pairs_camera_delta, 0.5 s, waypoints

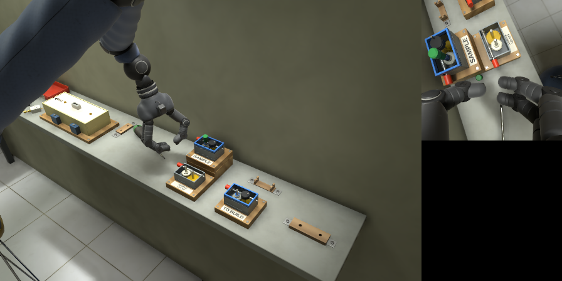R -121 16 1109, 33 86 40, -86 45 -25, 18, tips 0 -21 159, 15 20 160, -15 20 160. Base. Camera 758, -4 -80 -60

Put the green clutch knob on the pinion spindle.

position x=+35 y=+18 z=+48 rotation rx=-1.3 ry=-9.7 rz=-8.3 grip=+1 thumb thumb_x=+0 thumb_y=+0 thumb_z=+0 index index_x=+0 index_y=+0 index_z=+0 middle middle_x=+0 middle_y=+0 middle_z=+1 | base forward=+0 left=+0 turn_left=+0.0
